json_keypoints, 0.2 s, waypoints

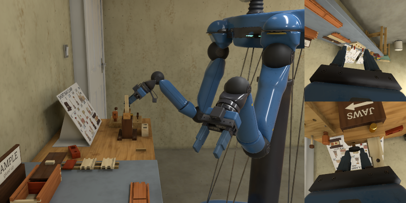R 551 -379 181, 74 -23 -64, 30 96 0, 30. L 543 483 246, 66 39 -64, -50 87 1, 52. Base. Camera 911 1090 540, -32 -92 -23, -94 33 0
{"right": {"points": [463.2, -351.2, 257.4, 544.1, -402.7, 181.0, 558.8, -355.1, 180.8]}, "left": {"points": [463.2, 436.9, 322.7, 524.9, 514.4, 246.0, 560.7, 452.2, 245.6]}, "base": [0.0, 0.0, 0.000]}

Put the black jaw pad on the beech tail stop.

{"right": {"points": [462.5, -351.3, 252.1, 545.0, -397.1, 175.8, 556.3, -361.2, 175.7]}, "left": {"points": [462.6, 438.1, 323.3, 524.8, 514.5, 245.9, 560.5, 452.2, 246.4]}}
